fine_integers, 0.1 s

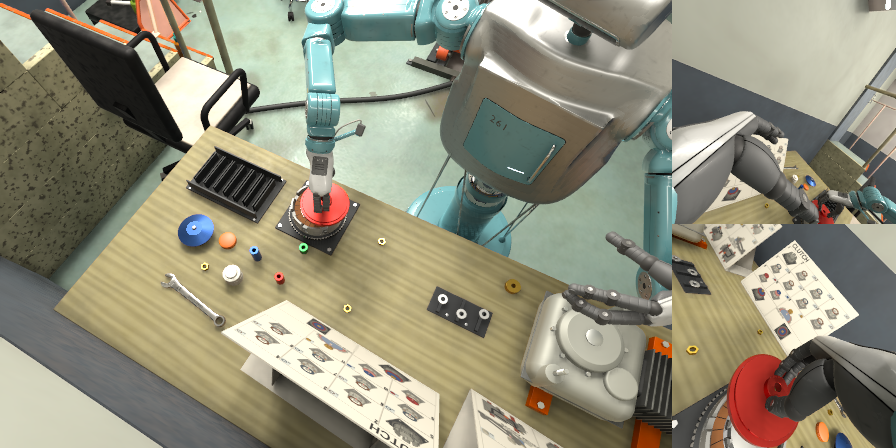R 507 -274 152, 1 0 -100, 86 52 1, 28, tips 15 24 124, 23 67 125, 7 66 125. L 481 213 464, -8 -96 -26, -99 10 -7, 96, tips 15 12 123, 21 -106 124, 4 -106 125. Base. Camera 855 53 977, -34 -28 -90, -63 78 -1
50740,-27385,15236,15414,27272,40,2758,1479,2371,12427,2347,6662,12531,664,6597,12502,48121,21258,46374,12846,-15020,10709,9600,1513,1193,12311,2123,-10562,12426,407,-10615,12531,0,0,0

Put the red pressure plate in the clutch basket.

50062,-30177,14410,15435,27253,23,1257,1670,4503,11831,2200,5565,12235,604,5649,12149,48130,21245,46378,12853,-15024,10708,9600,1513,1192,12311,2123,-10561,12426,407,-10614,12531,0,-2,0
